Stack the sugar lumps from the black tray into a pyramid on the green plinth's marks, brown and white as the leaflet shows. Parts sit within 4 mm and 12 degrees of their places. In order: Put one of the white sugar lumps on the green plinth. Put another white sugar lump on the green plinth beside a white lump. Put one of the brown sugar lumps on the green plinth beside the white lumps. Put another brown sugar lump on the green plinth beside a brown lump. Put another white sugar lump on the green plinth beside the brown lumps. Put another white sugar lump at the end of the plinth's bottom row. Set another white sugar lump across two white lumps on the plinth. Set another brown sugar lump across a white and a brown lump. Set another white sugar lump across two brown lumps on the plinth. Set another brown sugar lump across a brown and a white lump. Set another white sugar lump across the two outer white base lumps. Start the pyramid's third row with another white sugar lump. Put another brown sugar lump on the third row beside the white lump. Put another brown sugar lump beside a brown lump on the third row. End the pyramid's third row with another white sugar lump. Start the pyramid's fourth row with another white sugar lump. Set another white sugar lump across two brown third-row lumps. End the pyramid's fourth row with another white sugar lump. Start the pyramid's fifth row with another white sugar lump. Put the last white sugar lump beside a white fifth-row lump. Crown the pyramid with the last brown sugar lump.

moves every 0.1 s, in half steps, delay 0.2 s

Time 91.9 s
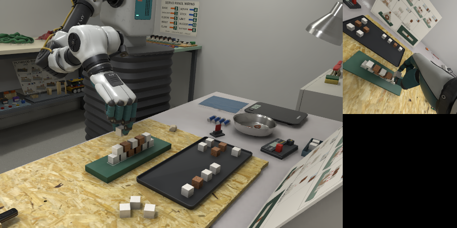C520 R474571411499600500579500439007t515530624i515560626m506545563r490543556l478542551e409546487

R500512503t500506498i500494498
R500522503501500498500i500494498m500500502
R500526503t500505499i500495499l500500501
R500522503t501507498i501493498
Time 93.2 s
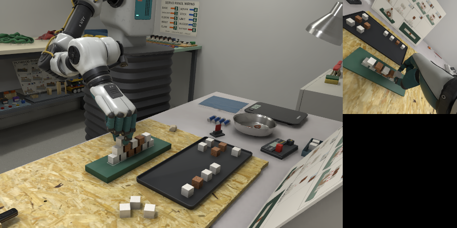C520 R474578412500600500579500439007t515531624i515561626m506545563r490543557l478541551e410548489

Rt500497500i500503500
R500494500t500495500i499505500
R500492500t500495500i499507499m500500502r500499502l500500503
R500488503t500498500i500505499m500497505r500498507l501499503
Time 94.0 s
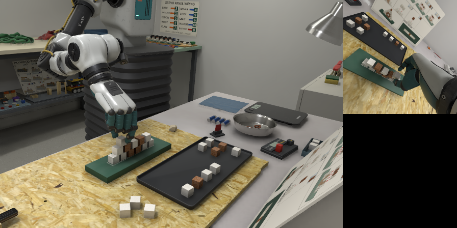C520 R474575411500600500579500439015t515526624i515568625m507543568r490541562l478539555e410548488

R585472528500502500500m500500502r500500502l500500502
R598492531m500500502r500500502
R607508533500502500500m500500502
R606514532498502499500m500500502l501500501
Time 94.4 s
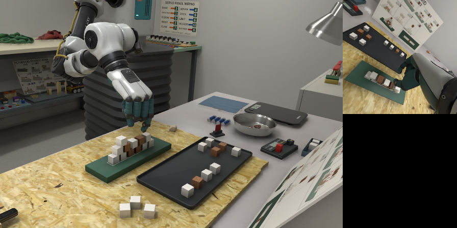C520 R486569415500600500579500438015t515526624i515568626m507543570r490540565l478539559e421550488

R603516532m500500502
R603516532500502500500m500500502
R604516534499502502500
R603518532499504502500
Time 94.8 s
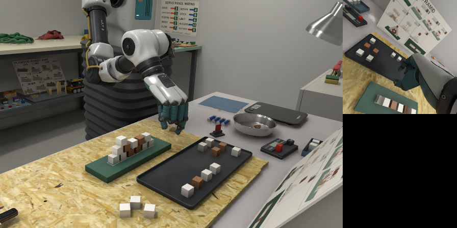C520 R507573421501600500578500437015t515526624i515568626m507543573r490541566l479539560e445555495

R598522531
R591522528498502499500
R573526524
R554528519
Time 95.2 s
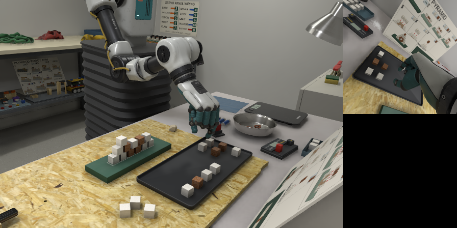C520 R528577427500600500577500436015t515526624i515568626m507543573r490541566l479539560e464553503

R530526511
R513522506
hold
hold
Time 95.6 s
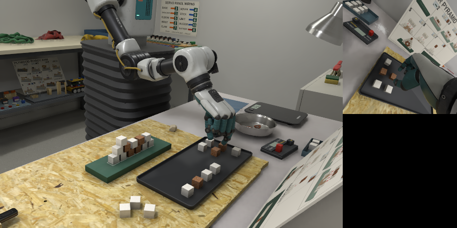C520 R537583430500600500577500436015t515526624i515568626m507543574r490541566l479539560e472551507

hold
R500512503
R500526503
R499532504
R499524502
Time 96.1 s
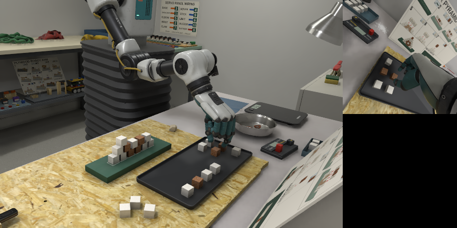C520 R538585430501600500577499436015t515526624i515568626m507543574r490541566l479539560e472551507

R499512502
hold
hold
R500496503
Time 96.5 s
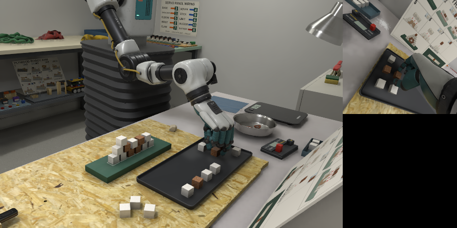C520 R538591430500600500577500436015t515526624i515568626m507543574r490541566l479539560e471552508

hold
Rt500505500i500493500
R500498503
Rt500505500
Rt500501500i501497499
Rt500504499i501493498l500500499
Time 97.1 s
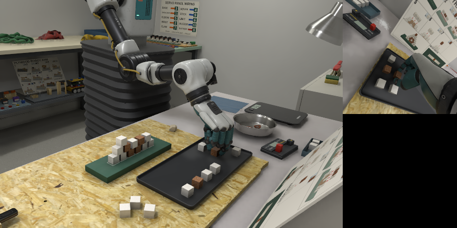C520 R538591430501600500577499436009t515529624i515563626m507543574r490541566l479539560e471552508

Rt501509498i502489497m500500498r500500497l500500497
R502488501t501512496i502488496m500500497
R502470501m500500497r500500497
R487448500t501513496m500500497r500500497l501501498
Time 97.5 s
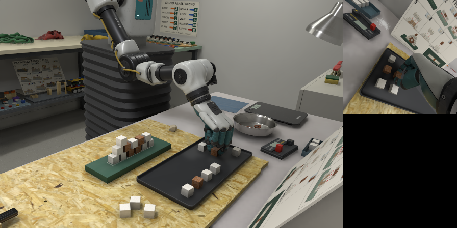C520 R538591430501600500577500436007t515530625i516560625m507543573r490541565l479539559e471552508

R463432495t501512497i501489497m500500497l501501498
R432432488m500500497r500500497l501501498
R407440481500498503500m500500497r500500497l500500498
R391454478
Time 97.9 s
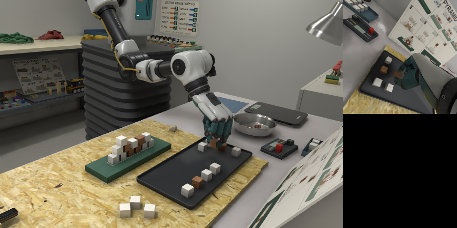C520 R535583429501600500577499436006t515531624i516560625m507543569r490541561l479540556e470552507

R387462477502498501500t501510497m500500497r500501497l500500498
R386468479502498501500t501509498i502490497m500500497l500501498
R386470479500496500500t501508498i501491497
R387472477i501492497m500501498r499501499l500501499
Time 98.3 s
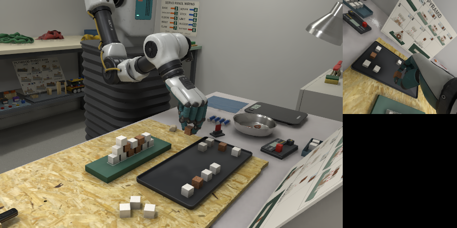C520 R515573425500600500577500436006t515531624i515560626m507543566r490541558l479540553e455556500

R390476480t501508498i501492498
R400482480502498501500r499501499
R415492484t501511497i501490497
R441504490t501510498m500501500r500501499
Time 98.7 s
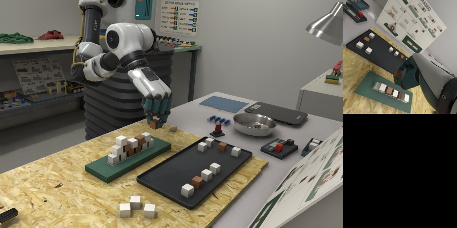C520 R492569420500600499578500438007t515530624i515560625m507544563r490542557l478541552e430554492

R467514496t501508498i501492497
R487516500t501507498i501493498r500501500
Ri501494498m499500501r500500501
Rt501508498i501493498
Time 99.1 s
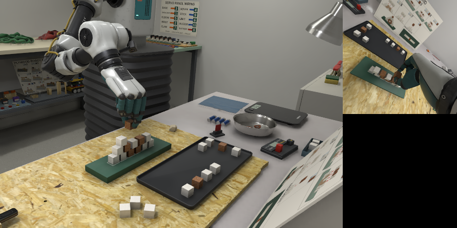C520 R479569417499600500579500439007t515530624i515560626m507545563r490543556l478541551e412549489

Rt501510497i501490497
Rt501511497i502489496r500500499
R502498501t501512497i502488496m500500499
R502508501r500501499
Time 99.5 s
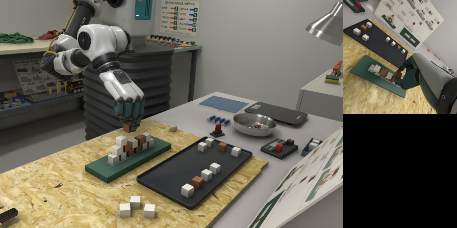C520 R478571417499600500579501439007t515530624i515561626m506545564r490542557l478541552e411549489

R502518501
R502526501
R502526501498498499500
R500522500
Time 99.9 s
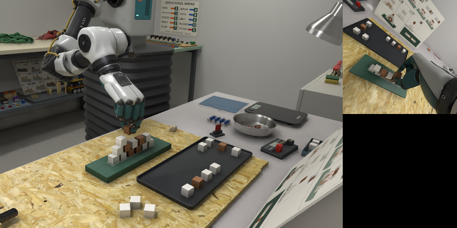C520 R478573417499600500579501438007t515531624i516560625m506545563r490543556l478541551e412550490

R499514502
hold
R500500503
hold
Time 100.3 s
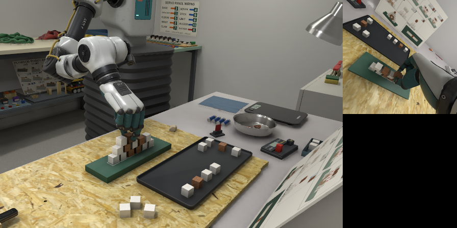C520 R479578416500600500579500439007t515531624i516560625m506545563r490543556l478541551e412551492

hold
R500498503t501509498i501491498
R500496503t500503499i500497499
Rt500499500i500501500
Rt500497500i500503500
R500494503t500495500i500505500
R500490503
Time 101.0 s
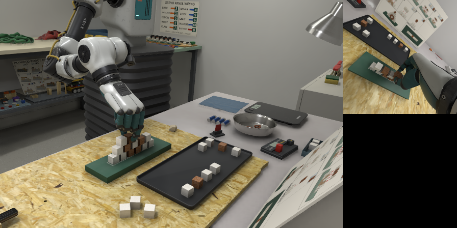C520 R479578417500600500579500439008t515530624i515561626m506545563r490543556l478541551e412551492

R500476503t500498500i500504500m500500502r500499502l500499502
R505462504m500497504r500500504l500499504
R530454511500498500500m500499507r500499504l500499503
R560456521500496500500m500500504l501498503
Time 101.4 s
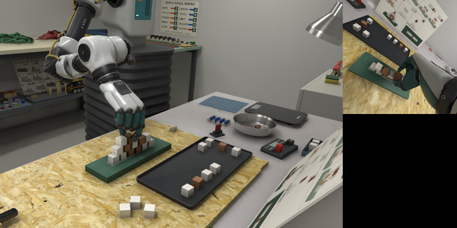C520 R479577417500600500579500439015t515525624i515566626m506545563r490543557l478541552e412551491

R588474531500496500500m500500503r500497504l501498503
R600494536500496500500m500500502r500498504
R608508539500494500500r500499504
R609512538500494500500m500500502r500500502l500500502
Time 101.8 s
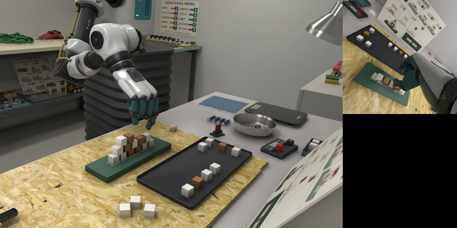C520 R488569420500600500580500441015t515526624i516568626m506544569r490541561l479539556e424553491

R605516537500494500500m500500502r500500502
R605516537500494500500m500500502
R606518538m500500502l500501501
R603518538499496502500m500500502
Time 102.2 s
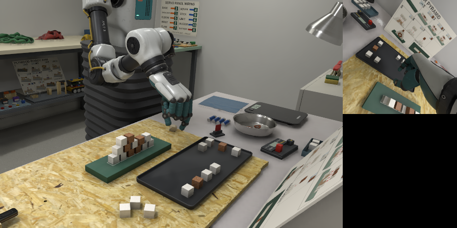C520 R510572427500600500583500444015t515526624i516568626m506543571r490540565l479538559e449557499

R600520536497494500500m500501502
R593522532498494499500
R575526528
R556528523
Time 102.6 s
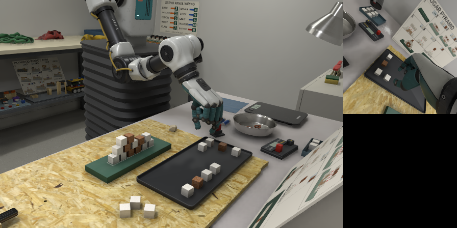C520 R531577434500600500585501447015t515526624i516568626m506543573r490540566l478539560e468554507

R533526514
R515522507
R503512503
hold
